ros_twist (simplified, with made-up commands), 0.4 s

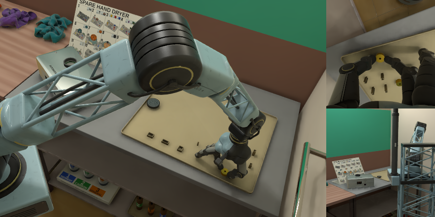R 756 -137 878, 0 0 -100, -29 96 0, 21, tips 0 -25 176, 30 107 170, 0 20 178, -30 103 173. Base. Camera 196 -561 1823, 37 59 -72, 89 -44 9

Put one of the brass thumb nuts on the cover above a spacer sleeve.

twist: {linear: {x: -0.001, y: 0.003, z: 0.079}, angular: {x: -0.01, y: 0.00, z: -0.03}}
gripper: {position: 0.006}
thumb: {thumb_x: 0.000, thumb_y: 0.000, thumb_z: 0.000}
index: {index_x: 0.000, index_y: -0.001, index_z: 0.000}
middle: {middle_x: 0.000, middle_y: 0.000, middle_z: 0.000}
ring: {ring_x: 0.000, ring_y: 0.000, ring_z: 0.000}
cmd_vel: {linear: {x: 0.000, y: 0.000}, angular: {z: 0.000}}
